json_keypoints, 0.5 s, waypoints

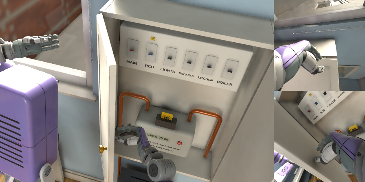R 341 113 265, -61 75 -26, 77 63 0, 20, tips 15 30 124, 21 64 125, 4 65 125, -12 65 122. L 216 415 526, 70 -62 37, -72 -58 39, 26, tips 15 -26 124, 20 -67 126, 4 -67 125, -13 -67 122. Camera 42 -436 1031, 41 63 -66, 87 -49 7
{"right": {"points": [414.5, 23.9, 296.9, 325.7, 100.8, 265.2, 356.5, 126.1, 265.3], "thumb": [15.1, 29.7, 124.1], "index": [21.3, 64.5, 125.0], "middle": [4.3, 64.7, 125.2], "ring": [-12.4, 65.0, 121.6]}, "left": {"points": [132.0, 488.9, 482.5, 199.3, 401.8, 535.4, 232.2, 428.4, 517.4], "thumb": [15.2, -26.2, 124.1], "index": [20.5, -67.2, 125.5], "middle": [4.2, -67.2, 124.9], "ring": [-12.8, -67.5, 121.9]}}

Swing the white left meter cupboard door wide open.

{"right": {"points": [346.1, 60.8, 296.5, 249.7, 127.9, 264.7, 278.2, 156.7, 264.9], "thumb": [15.1, 29.7, 124.5], "index": [21.3, 64.6, 125.0], "ring": [-12.5, 64.9, 121.6]}, "left": {"points": [131.4, 489.1, 482.8, 198.6, 401.9, 535.9, 231.7, 428.6, 517.8], "thumb": [15.2, -26.5, 123.9], "index": [20.3, -66.6, 125.4], "middle": [4.3, -67.2, 124.9], "ring": [-12.6, -66.8, 121.2]}}
